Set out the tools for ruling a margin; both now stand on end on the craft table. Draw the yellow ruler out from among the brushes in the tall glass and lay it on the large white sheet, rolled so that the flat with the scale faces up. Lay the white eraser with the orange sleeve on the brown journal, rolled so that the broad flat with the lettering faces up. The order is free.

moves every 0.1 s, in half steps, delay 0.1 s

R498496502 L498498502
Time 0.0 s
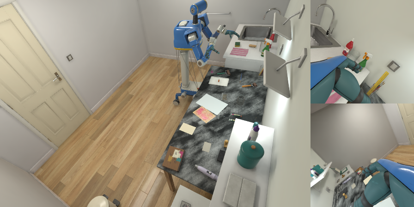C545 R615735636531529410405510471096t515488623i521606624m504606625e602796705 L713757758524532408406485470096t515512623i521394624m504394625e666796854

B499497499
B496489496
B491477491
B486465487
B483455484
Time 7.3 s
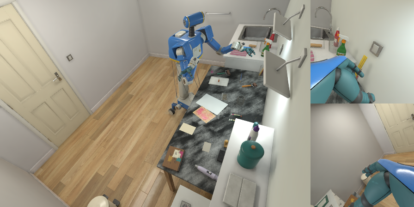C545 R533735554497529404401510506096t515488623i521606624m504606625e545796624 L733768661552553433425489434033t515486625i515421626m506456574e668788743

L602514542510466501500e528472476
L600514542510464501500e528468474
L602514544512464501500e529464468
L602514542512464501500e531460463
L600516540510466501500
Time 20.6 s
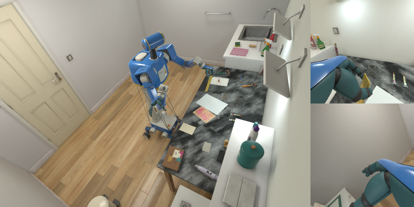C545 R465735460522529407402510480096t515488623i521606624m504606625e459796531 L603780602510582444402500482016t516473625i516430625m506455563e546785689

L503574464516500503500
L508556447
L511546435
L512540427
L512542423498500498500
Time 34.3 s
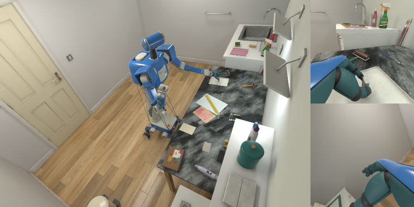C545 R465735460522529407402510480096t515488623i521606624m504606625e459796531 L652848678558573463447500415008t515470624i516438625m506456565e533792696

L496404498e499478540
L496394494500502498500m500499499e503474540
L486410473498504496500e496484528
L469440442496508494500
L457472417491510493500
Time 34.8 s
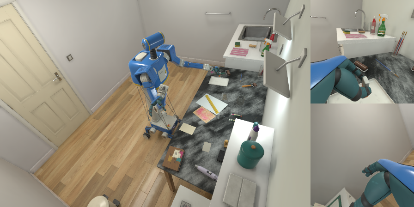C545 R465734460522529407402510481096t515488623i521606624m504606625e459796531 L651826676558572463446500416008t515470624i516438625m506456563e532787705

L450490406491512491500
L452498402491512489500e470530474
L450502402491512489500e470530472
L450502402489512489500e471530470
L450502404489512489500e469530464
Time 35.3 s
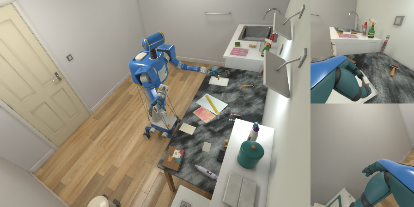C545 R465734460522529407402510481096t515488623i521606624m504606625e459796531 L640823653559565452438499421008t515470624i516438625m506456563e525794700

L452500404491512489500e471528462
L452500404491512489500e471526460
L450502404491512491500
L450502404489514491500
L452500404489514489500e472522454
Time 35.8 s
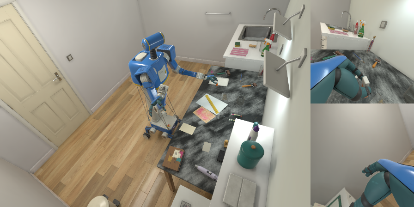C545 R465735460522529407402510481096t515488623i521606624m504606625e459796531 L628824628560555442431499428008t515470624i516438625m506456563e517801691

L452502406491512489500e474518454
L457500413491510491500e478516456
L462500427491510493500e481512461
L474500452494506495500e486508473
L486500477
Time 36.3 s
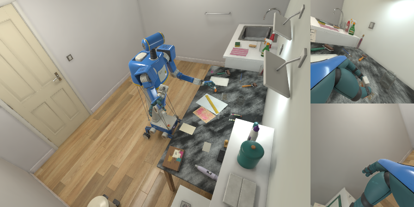C545 R465735460522529407402510480096t515488623i521606624m504606625e459796531 L618824605557545432424499435008t515470624i516438625m506456563e511805680

L496498496
L500496502500502500500
hold
hold
L498498502
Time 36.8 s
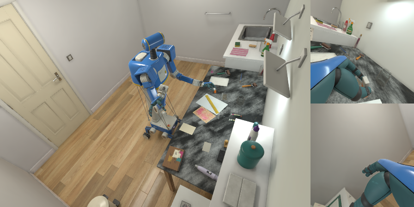C545 R465735460522529407402510480096t515488623i521606624m504606625e459796531 L616824602557544430422500437008t515470624i516438625m506456563e510806678

hold
L498498504
L498498506
hold
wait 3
B500496498
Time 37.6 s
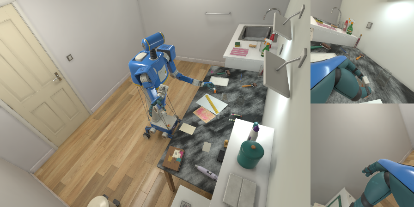C545 R465735460522529407402510480096t515488623i521606624m504606625e459796531 L616825603557544430422500437008t515470624i516438625m506456563e510806679

B501489494
B501481489
B501473485
B501465481
B502457477
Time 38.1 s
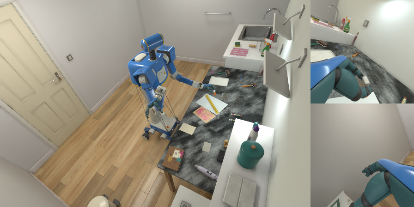C545 R457734454519529406402510484096t515488623i521606624m504606625e453796524 L612825591554544428420499440008t515470624i516438625m506456563e508806671

B502450473
B502445469
B502440466
B502435464
B502431462
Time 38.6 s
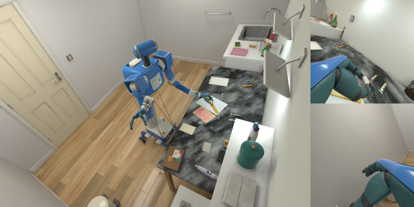C545 R424734429509529405401510494096t515488623i521606624m504606625e430796502 L593825549546544423414500448008t515470624i516438625m506456563e500806642

B502428460
B502426458
B502424457
B502424457
B502424458
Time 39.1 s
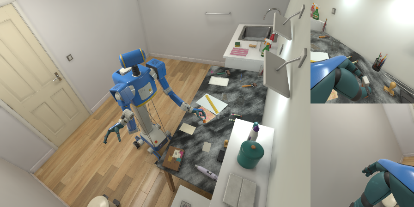C545 R377735402495529405401510509096t515488623i521606624m504606625e395796475 L562825497535544417408500461008t515470624i516438625m506456563e483806604

B502427459
B502428460
B502430461
Lt502488497i501510497m500499500 B502434463
B501440466
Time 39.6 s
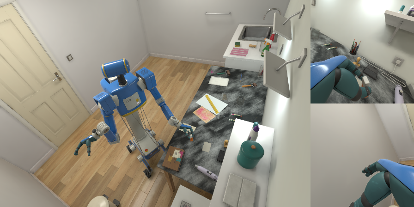C545 R327735383481529406403510523096t515488623i521606624m504606625e354796452 L523825450523544413403500475008t515470624i516438625m506456563e461806567

B501446470
B502452473
B502458476
B502466481
B501473485
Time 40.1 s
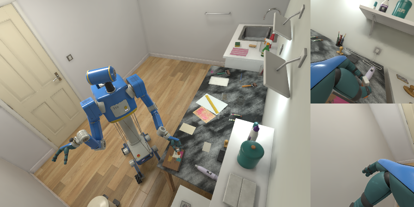C545 R290735374472530409406511532096t515488623i521606624m504606625e323796439 L492825422514544411401500485009t516469624i515437625m507455563e441806543

B501481489
B500489494
hold
hold
hold
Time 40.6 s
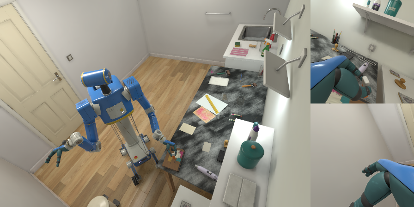C545 R280735373470530409407511535096t515488623i521606624m504606625e313796436 L484824415512544411401500487009t516469624i515437625m506455563e435806535

hold
hold
hold
hold
hold
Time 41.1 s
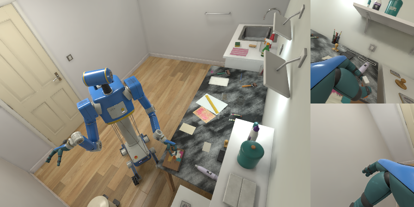C545 R281735373469529409407510535096t515488623i521606624m504606625e313796436 L485825415511544411401500487008t516469624i515437625m506455563e435806535

hold
hold
L498522498494500498500
L494548495488498499500
L490574499484498497500e448510482
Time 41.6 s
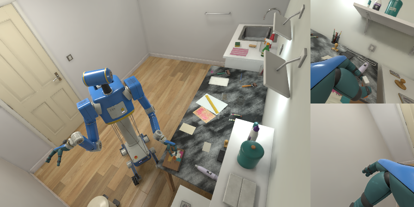C545 R281735373469529409407510535096t515488623i521606624m504606625e313796436 L484827415512542410401500487008t516469624i515437625m507455563e434806535

L491576507482498497500e448508482
L491572519484500497500e459506489
L494560527488500499500
L495540533496500500500
L497524536504500502500
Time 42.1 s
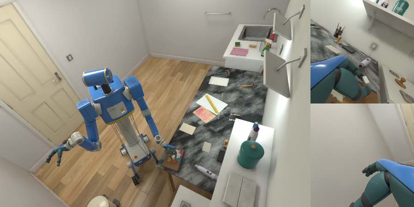C545 R281735373470530409407510535096t515488623i521606624m504606625e313796436 L482845417513530406401500486008t516469624i515437625m507455563e423808532

L497512532516500503500
L498510530528498504500
L498508522534500503500t500489497i502511497
L497512518539500505500e541494517
L499512512535500505500e555492512
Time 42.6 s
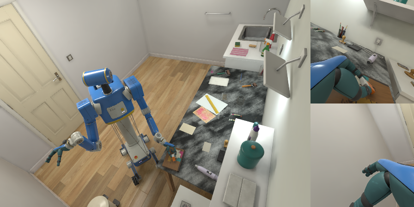C545 R281735373470529409407510535096t515488623i521606624m504606625e313796436 L482849425512548413401500486009t516469624i515437625m506455563e422808538

L499510508526502504500e546492504
L498506506516502503500e524496500
hold
hold
hold
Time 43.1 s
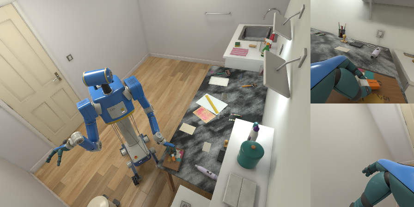C545 R281735373470529409407510535096t515488623i521606624m504606625e313796436 L481852426510562422401500487009t516469624i516437625m506455563e430806539

hold
hold
L502498500
hold
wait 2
L500500502
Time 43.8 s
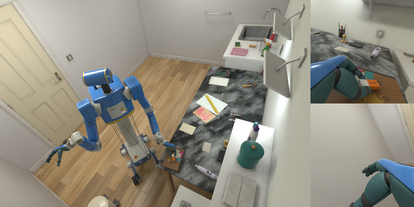C545 R281735373470529409407510535096t515488623i521606624m504606625e313796436 L481851426510562422401500487009t516469624i516437625m506455563e430806539

L500504502
L500508502
L500510500
L500510500
L500512502
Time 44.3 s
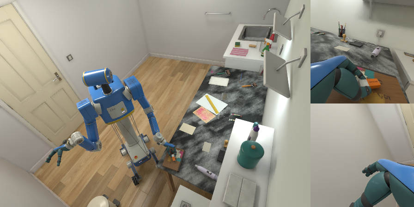C545 R281735373470529409407510535096t515488623i521606624m504606625e313796436 L481853426510562422401500487009t516469624i516437625m506455563e430807539

L500512502
L500498502
hold
hold
L500498500
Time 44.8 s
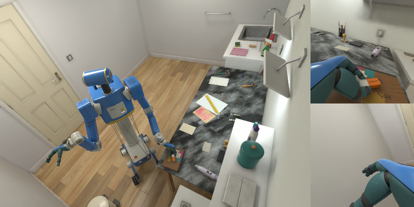C545 R281735373470529409407510535096t515488623i521606624m504606625e313796436 L481854426510562422401500487009t516469624i516437625m506455563e429807538

hold
hold
Lt499492498i501508498
Lt500498499i500502499
Lt500501500i500499500
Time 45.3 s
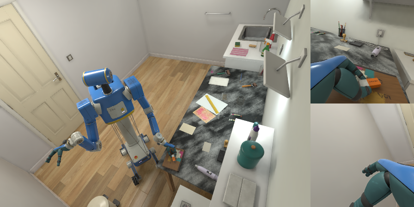C545 R281735373470529409407510535096t515488623i521606624m504606625e313796436 L481854426511562422401500487009t516469624i516437625m506455563e429807538

Lt500504500i500497500
Lt500505500i500495500
Lt500506500i500494500m500501505
Lt499506500i499494500m500501506
Li499495500m500500506
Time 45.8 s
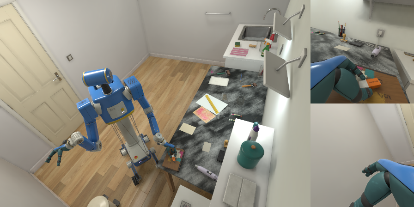C545 R281735373470529409407510535096t515488623i521606624m504606625e313796436 L481854426510562422401500487017t516475624i516432625m506455565e429807538

L500494502t498508500i499492500m500500506
L500480502i499492500m500501505
L500462504t500508500i500491500m500501504
L499440510t500510500i500490500
L498426522e511494531
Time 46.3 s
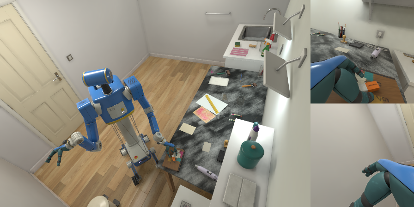C545 R281735373469529409407510535096t515488623i521606624m504606625e313796436 L481849426510562422401500486031t515485624i515421625m506456573e430807539

L495418539e512492547
L492418553e509490557
L491418559e505486562
L493422559e505484558
L494434551e506486550
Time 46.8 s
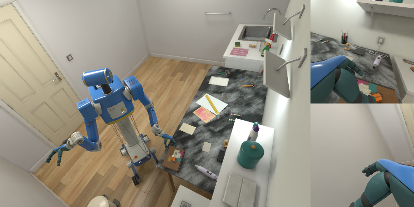C545 R281735373469529409407510535096t515488623i521606624m504606625e313796436 L480830437510562422401500487041t515491624i515415625m506456574e431804551

L495450541e505490538
L496470522e502494520
Le500496506
hold
hold
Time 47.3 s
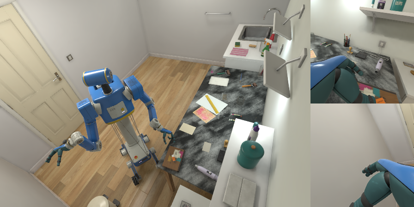C545 R281735373469529409407510535096t515488623i521606624m504606625e313796436 L479821444510562422401500486041t515491624i515415625m506456574e432802559

L500498500
hold
hold
hold
hold
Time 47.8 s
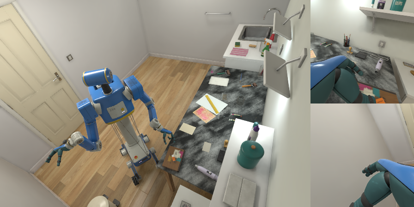C545 R281735373470529409407510535096t515488623i521606624m504606625e313796436 L479821443510562422401500487041t515491624i515415625m506456574e432802559

hold
hold
hold
hold
hold
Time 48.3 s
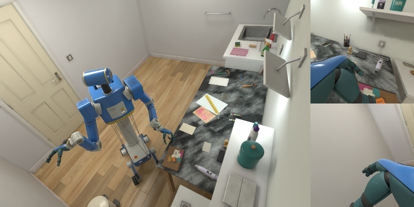C545 R281735373470529409407510535096t515488623i521606624m504606625e313796436 L479821443510562422401500487041t515491624i515415625m506456574e432802559

done
